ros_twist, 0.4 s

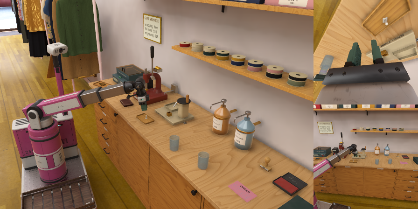R 375 697 133, 7 14 -99, -91 42 0, 28. Camera 1902 103 983, -81 37 -45, 41 91 0

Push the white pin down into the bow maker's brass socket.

twist: {linear: {x: -0.113, y: 0.086, z: -0.097}, angular: {x: 0.02, y: 0.00, z: 0.13}}
gripper: {position: 0.028}
